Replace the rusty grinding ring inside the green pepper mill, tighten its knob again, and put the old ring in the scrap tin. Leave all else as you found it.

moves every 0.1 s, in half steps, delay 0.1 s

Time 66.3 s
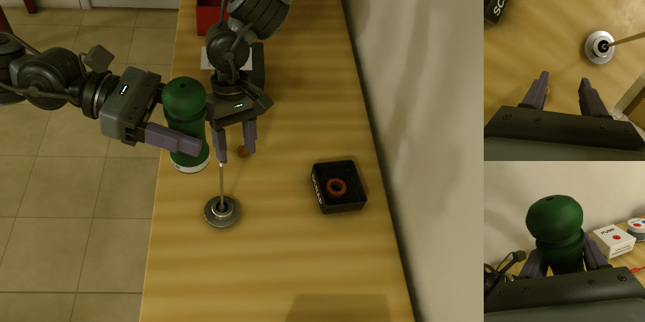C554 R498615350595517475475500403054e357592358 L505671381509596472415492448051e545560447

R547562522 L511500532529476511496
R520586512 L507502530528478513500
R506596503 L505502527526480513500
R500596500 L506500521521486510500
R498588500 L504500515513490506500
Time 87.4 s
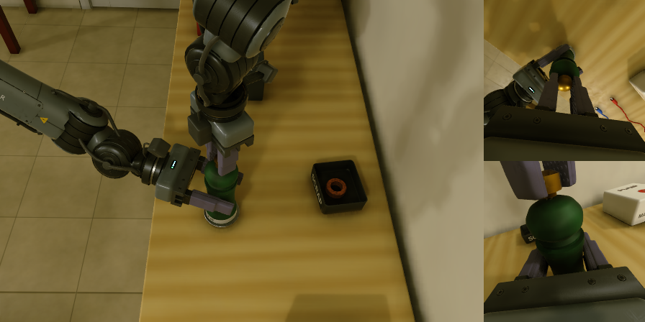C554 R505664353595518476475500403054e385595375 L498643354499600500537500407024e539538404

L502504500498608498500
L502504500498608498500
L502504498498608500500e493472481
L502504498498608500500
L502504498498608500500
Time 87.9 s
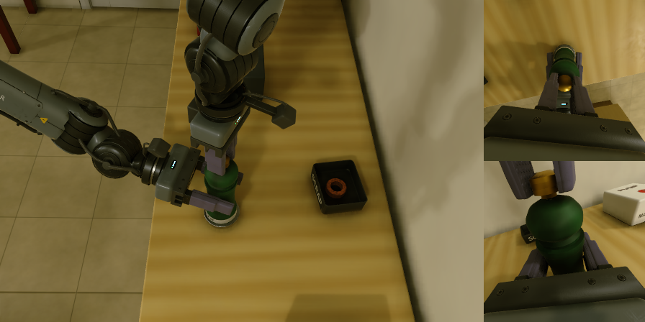C554 R505664353595518476475500403054e386595375 L498643354499600500440500420024e538530399

L500504500498608500500e491468480
L500504498498608500500e492482486
L500504498498608500500e497496495
L500504498498606500500e500502500
L500504498498608500500e502504502
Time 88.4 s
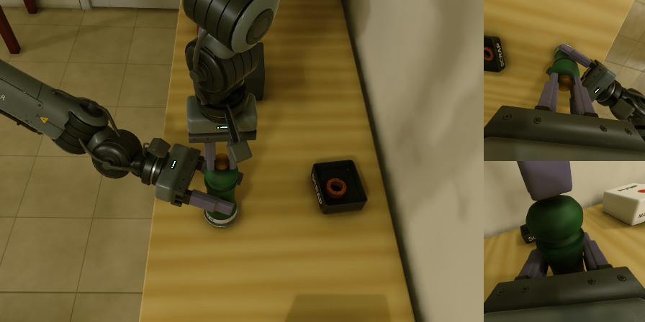C554 R505664353595518476475500403054e385595374 L498643355500600500401500511024e536526397

L500504498498608500500e500500500
L500504498500608500500e500506502
L500504498500608500500e498506500
L500504498498608500500e500500500
L498504498498608500500
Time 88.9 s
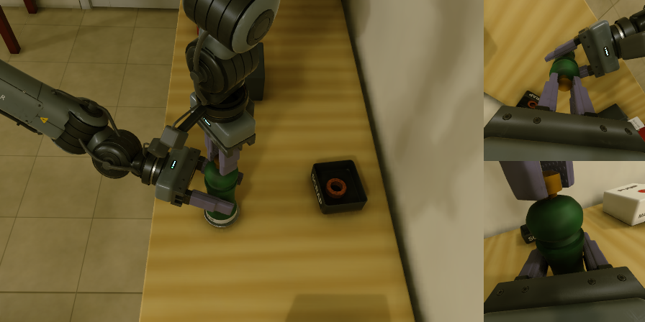C554 R505664353595518476475500403054e386595375 L498643355500600500458500591024e536526397

L498504498498608500500
L498504500500600500510
L500504500500562500500
hold
L498502500
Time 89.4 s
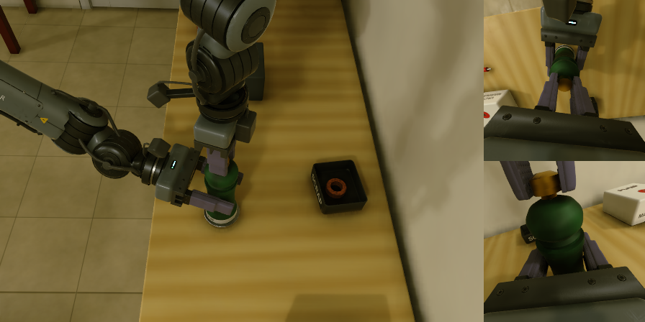C554 R505664353595518476475500403054e386595375 L498644354500600500534500594034e534522393

L498500500500494500500
L500500500500456500500
L500500500500412500500
L500500500500394500500
L500500500500392500500
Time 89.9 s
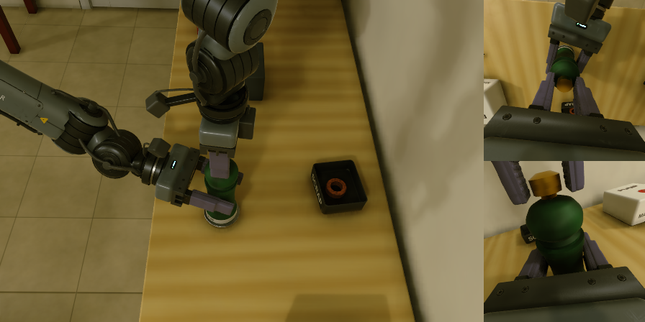C554 R505664353595517476475500403054e386595375 L498644354500600500491500600034e536526397

L500500500500392500500
L500500500500392500500
L500500500500392500500
L500500500500394500500
L500500500500394500500
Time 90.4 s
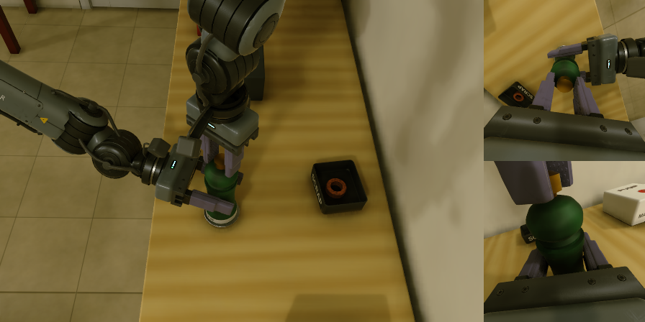C554 R505664353595517476475500403054e386595375 L498643354500600500410500544034e539535402

L500502500500392500500e502522513
L500502500502392500500
L500500500502392500500
L500500500500392500500
L500500502500392500500
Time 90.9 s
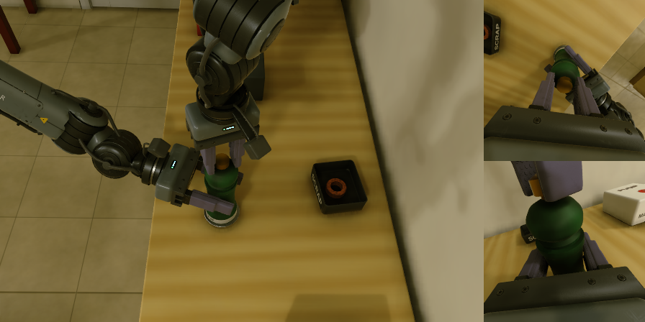C554 R505664353595517476475500403054e386595375 L498643354499600500422499437034e539542406

L500500502500392500500
L498500500500394500500
L498500500500394500500e495520507
L500500500502392500500
L500500500502392500500e498504500
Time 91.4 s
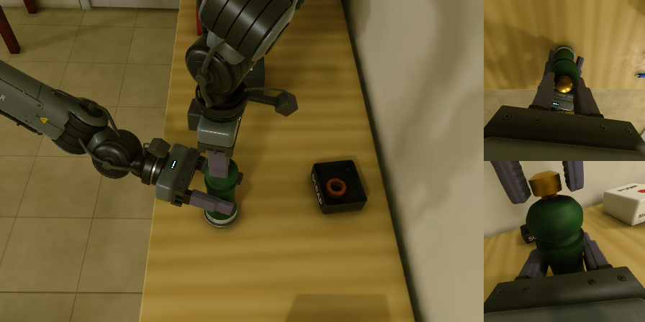C554 R505664353595517476475500403054e386595375 L498643354500600500503500400034e538548410

L500500500500392500500
L500500498500392500500e500498500
L500502500502392500500e500496498
L500498498500392500500e501496496
L500500502500392500500e502498500
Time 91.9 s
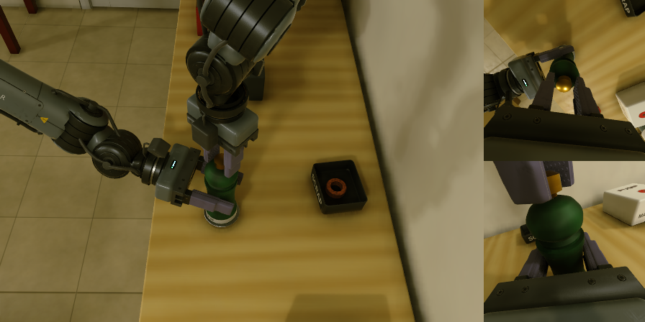C554 R505664353595518476475500403054e386595375 L498643354500600500592500460034e538548410

L500500500500392500500e500502502
L500500500500392500500e500500500
L500500500502392500500
L500500500502400500500
L498500502500438500500
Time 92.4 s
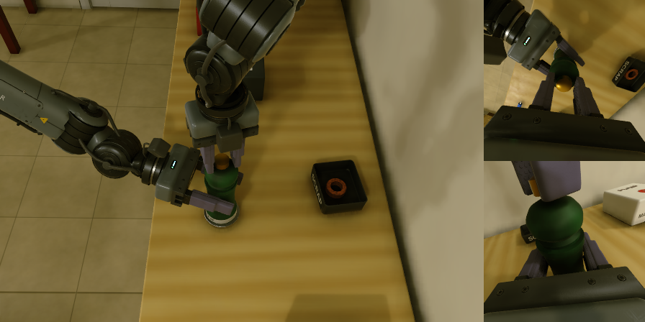C554 R505664353595518476475500403054e386595375 L498643354500600500587500549034e538550410

hold
L500500500
L500502500500500500466
hold
L500500500
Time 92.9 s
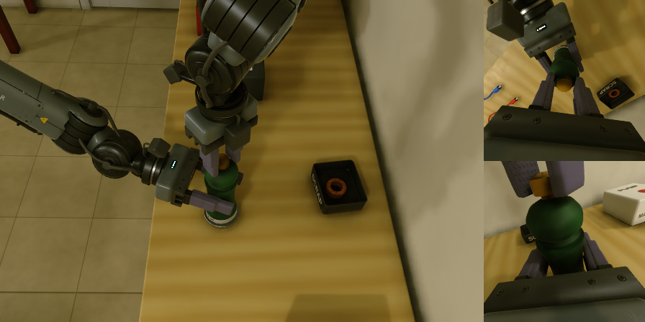C554 R505664353595517476475500403054e386595375 L498643354500600500577500564033e538551411

hold
hold
hold
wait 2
L500500500500546500500e503484492
L500500500500592500500
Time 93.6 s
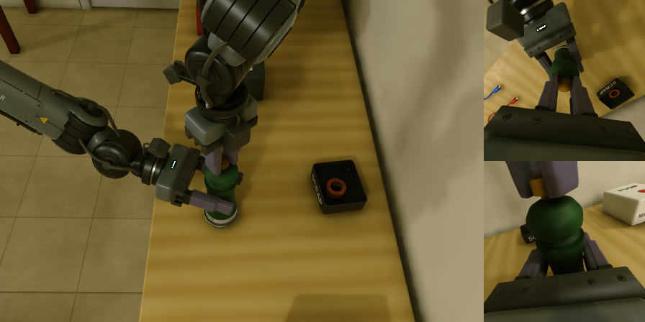C554 R505664353595518476475500403054e386595375 L498643354500600500590500544023e538550410

L500502500500606500500
L500502500500606500500
L500502500500608500500e504474487
L500502500500608500500
L500502500500608500500
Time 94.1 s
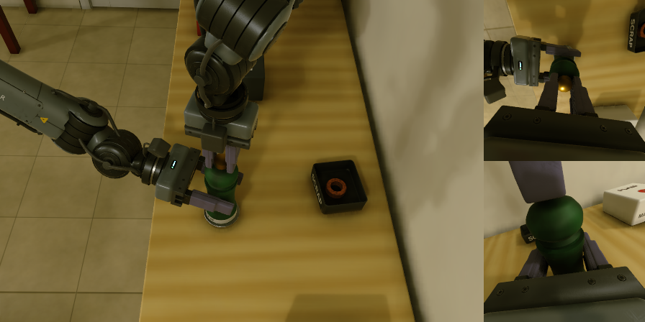C554 R505664353595518476475500403054e386595375 L498643354500600500589500455023e539543407

L500502500500608500500
L502502500500608500500e501470484
L500502500498608500500
L500502500498608500500
L502502500500608500500
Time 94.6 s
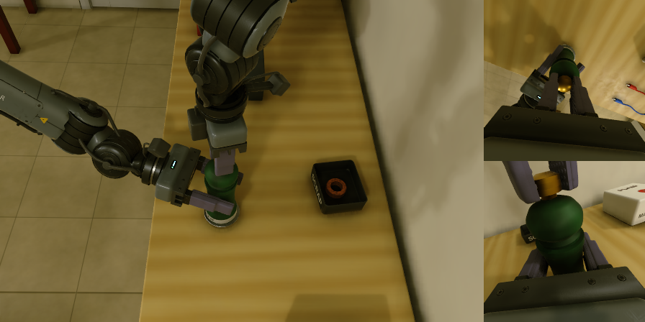C554 R505664353595518476475500403054e386595375 L498643354499600500497500400023e539536403

L502502500500608500500e495470481
L502502500498606500500
L500502498498608500500
L500502498498608500500
L500502498498608500500
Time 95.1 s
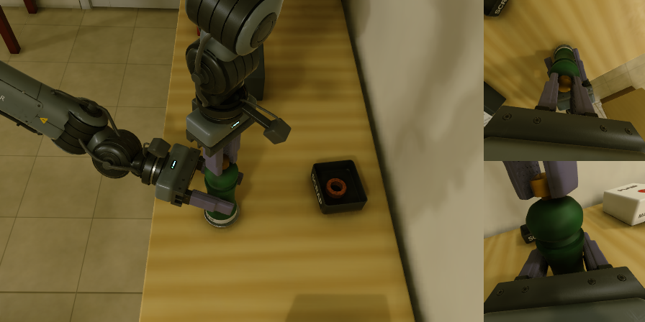C554 R505664353595518476475500403054e385595375 L498643354499600500418500442023e537529398

L500502500498608500500e494484489
L500502500498606500500e498496498
L500502498498608500500e498498498
L500502498500608500500e500500500
L500502498500608500500e500500500
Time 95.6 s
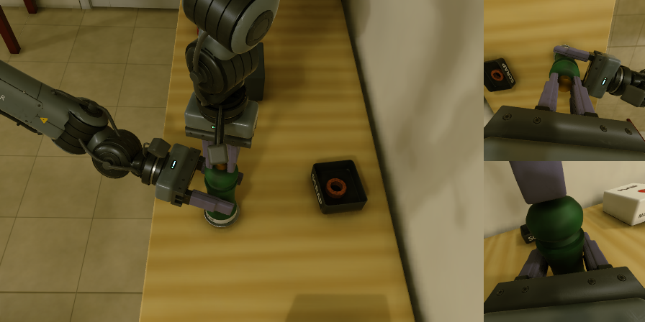C554 R505664353595517476475500403054e386595375 L498644354500600500413500549023e536526396

L500502500498608500500e502500502
L500502500498608500500e502502502
L500502498500608500500e500498500
L500502500500608500500e498506500
L500502500500608500500
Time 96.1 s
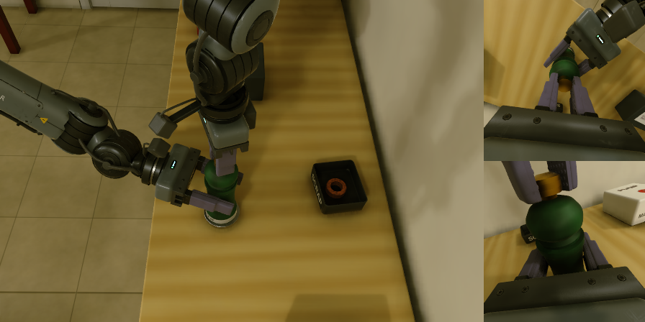C554 R505664353595517476475500403054e386595375 L498644354500600500487500599023e536526397

L500502500500600500510
L500502500500562500500
L500502500500522500500
hold
hold
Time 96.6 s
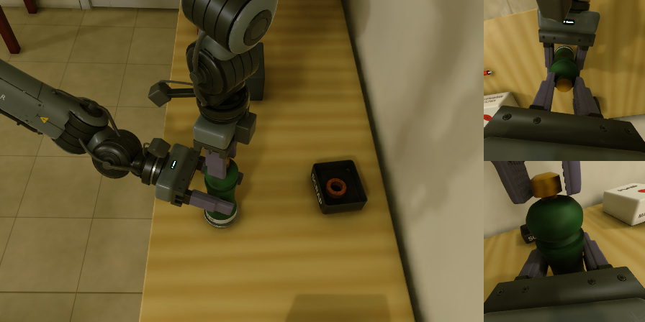C554 R505664353595518476475500403054e386595375 L498644354500600500535500594033e535524395

hold
L498500500500492500500
L498500500500454500500
L500500500500414500500
L502500500500396500500
L500500500500392500500
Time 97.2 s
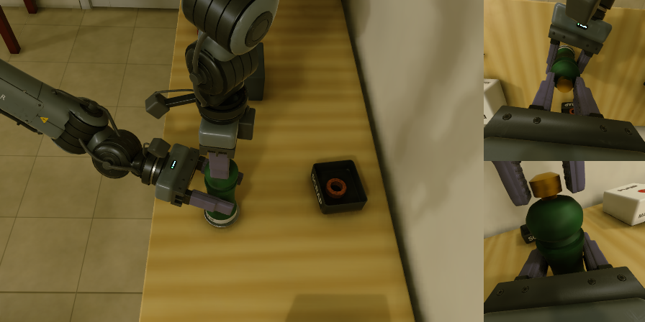C554 R505664353595517476475500403054e386595375 L498644354500600500481500598033e537528398

L500500502500392500500
L500500502500392500500
L500500500500392500500
L500500498500392500500
L500500500500392500500
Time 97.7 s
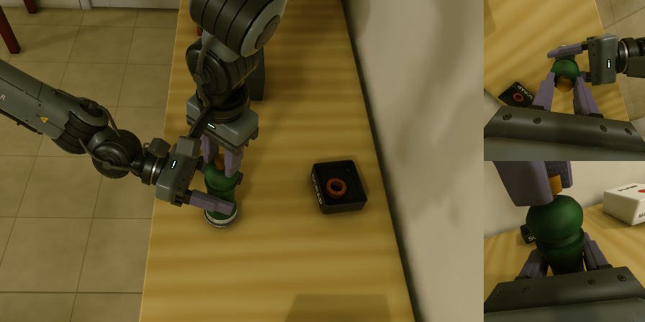C554 R505664353595517476475500403054e386595375 L498644354500600500406500534033e539537403

L500500500500392500500
L500500500500392500500e500522510
L500500500502394500500
L498500500500394500500
L500500502500392500500
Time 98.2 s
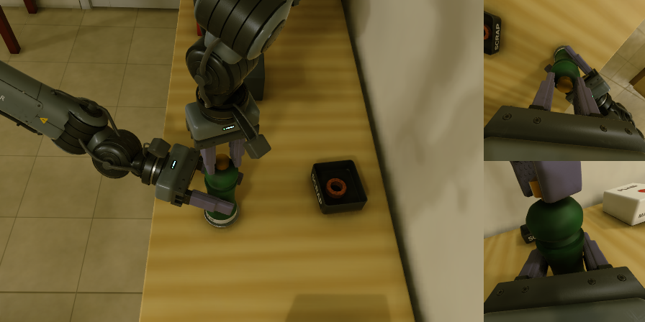C554 R505664353595517476475500403054e385595375 L498644354500600500422500438033e539544407

L500500500500392500500
L500500498500392500500
L500500500502392500500e495518507
L500500502502392500500e498500500
L498500500500394500500
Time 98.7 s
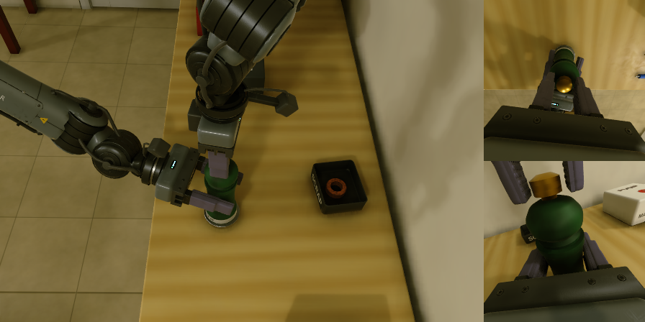C554 R505664353595517476475500403054e386595375 L498643354500600500513500401033e538548410

L498500500500392500500e500498498
L500502502500392500500e502496498
L500498498500392500500e500498498
L500500500500392500500e500500500
L500498500500392500500e500496498
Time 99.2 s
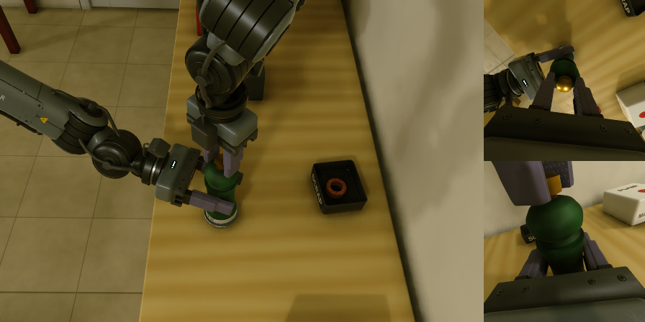C554 R505664353595517476475500403054e386595375 L498643354500600500587500451033e538548410

L500500500502392500500e500498500
L500500500500392500500
L500500500500392500500
L500500502500400502500e498518510
L500500500500438500500
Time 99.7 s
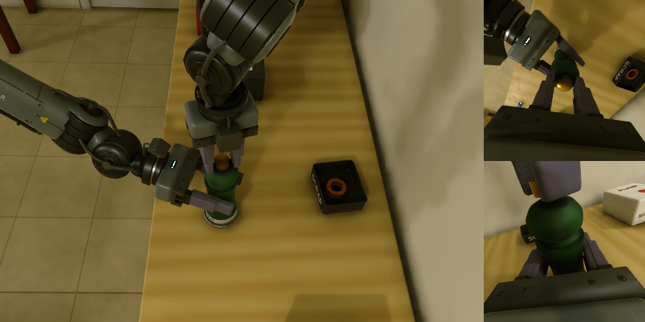C554 R505664353595518476475500403054e386595375 L498643354500600500587500549033e538551411

L500500500500478500500
hold
L500500500500500500467
hold
hold
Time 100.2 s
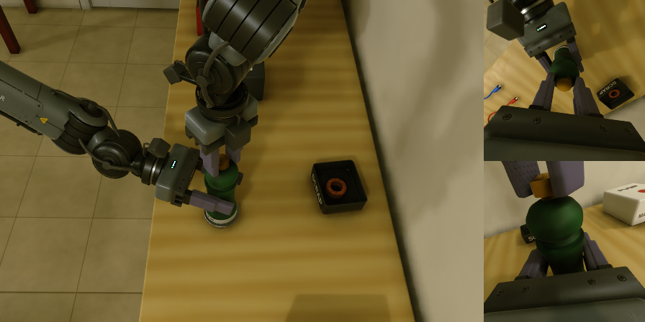C554 R505664353595517476475500403054e385595375 L498643354500600500577500564033e538552411

hold
hold
hold
hold
hold
L500500500500546500500
